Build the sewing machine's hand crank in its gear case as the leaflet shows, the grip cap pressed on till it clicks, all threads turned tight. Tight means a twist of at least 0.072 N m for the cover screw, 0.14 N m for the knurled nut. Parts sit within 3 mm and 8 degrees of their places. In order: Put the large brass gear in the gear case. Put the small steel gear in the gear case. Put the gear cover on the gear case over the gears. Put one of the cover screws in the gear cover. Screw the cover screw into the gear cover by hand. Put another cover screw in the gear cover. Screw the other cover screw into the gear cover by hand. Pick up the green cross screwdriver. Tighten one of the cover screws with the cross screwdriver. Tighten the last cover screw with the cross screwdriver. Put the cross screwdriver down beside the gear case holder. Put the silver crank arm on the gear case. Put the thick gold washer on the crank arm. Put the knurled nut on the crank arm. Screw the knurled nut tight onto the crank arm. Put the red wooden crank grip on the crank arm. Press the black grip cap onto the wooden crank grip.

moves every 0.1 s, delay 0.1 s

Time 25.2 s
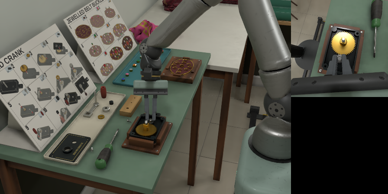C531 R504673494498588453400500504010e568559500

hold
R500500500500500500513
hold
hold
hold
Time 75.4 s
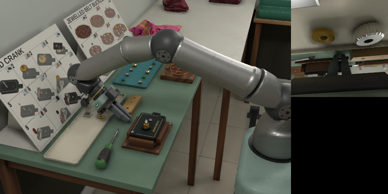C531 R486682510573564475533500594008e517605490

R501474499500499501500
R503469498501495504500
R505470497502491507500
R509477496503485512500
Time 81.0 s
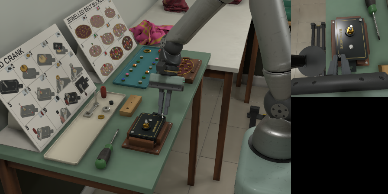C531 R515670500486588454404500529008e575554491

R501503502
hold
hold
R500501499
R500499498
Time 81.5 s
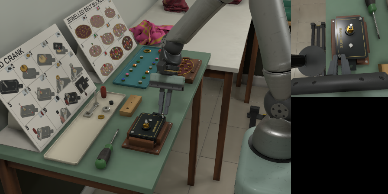C531 R515670500486587454404500529008e575554491

R500501497
R500503498
hold
hold
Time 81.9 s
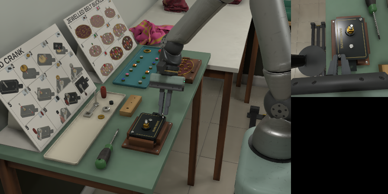C531 R515670500486588454404500529008e575554491

R500501501
R499499502
R499501502
R499503501
hold
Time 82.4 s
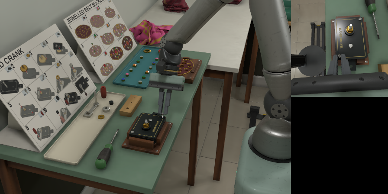C531 R514671500486588454404500529008e574554492

hold
hold
R501502499
R501504498
hold
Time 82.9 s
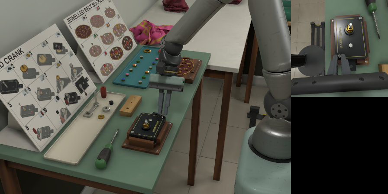C531 R515672500486588454404500529008e574554492

R500501500
hold
hold
R500500500500500500510
hold
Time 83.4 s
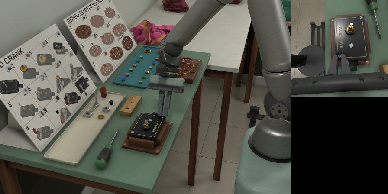C531 R515672500486588454404500529009e574554492

hold
hold
R500500499502497500500
R500499499505490499500
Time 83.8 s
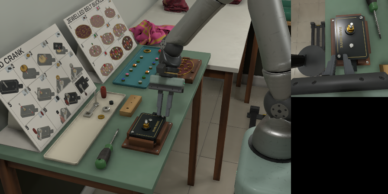C531 R515672500487588455404500527018e574554492

R500499499508481498500
R499499498511472499500
R499498498514466500500
R500498498516463502500
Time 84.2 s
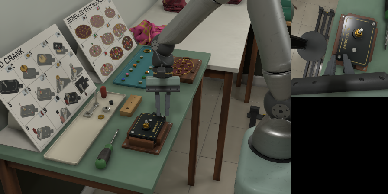C531 R514671499504595469401500487018e572554489

R500500499516463505500
R500501500514466506500
R499501500511470506500
R500502500508476506500
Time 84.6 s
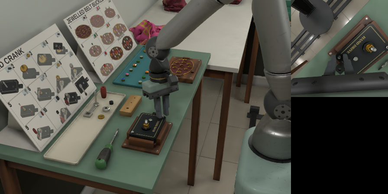C531 R514672499506600493421500438018e575553484

R500501500506482506500
R500501500504488504500
R500501500502493502482
hold
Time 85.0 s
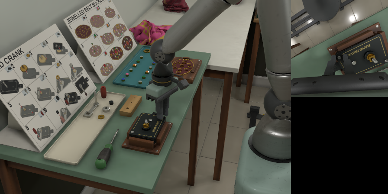C531 R514672499500600500436500423012e578552482

hold
hold
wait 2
R500500500500525500500
R500500500500550500500
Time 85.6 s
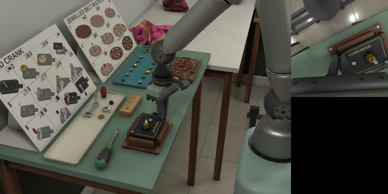C531 R514672499500600500432500427007e578552482

R500500500500557500500
R500500500500557500500
R500500500501558500500
R499500500501558500500
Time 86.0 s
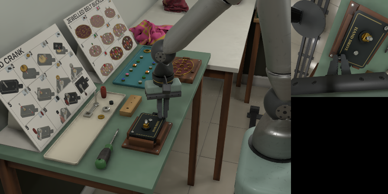C531 R514672499500600500400500507007e578552480

R499500500500558500500e497500493
R499500500500558500500
R499500500500557500500
R499500500500558501500
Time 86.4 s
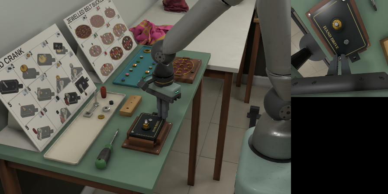C531 R515672499501600500443500582007e577552478

R499500500500558501500
R499500500500558500500
R499500500500558500500
R499500500500558500500
